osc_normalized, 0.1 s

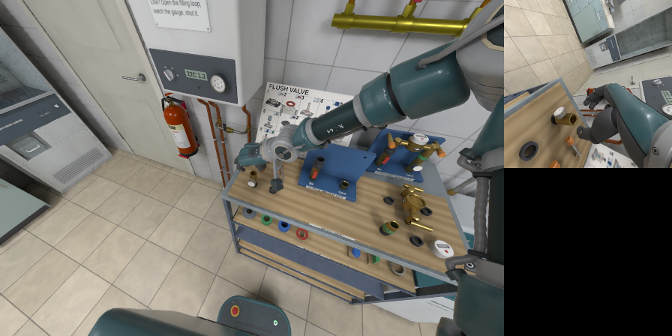R 519 101 992, 41 2 -91, -7 100 -1, 44, tips 15 17 125, 24 76 125, 7 76 126, -10 40 66, -22 39 59. Base. Camera 130 15 1448, 64 14 -75, 21 -98 0

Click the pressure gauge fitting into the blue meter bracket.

[0.009, -0.012, -0.062, 0.000, -0.001, -0.027, 0.08, 0.000, 0.000, 0.000, 0.000, 0.000, 0.000, 0.000, -0.007, 0.000, 0.000, 0.000, 0.000, 0.000, 0.000, 0.000, 0.000, 0.000, 0.000]
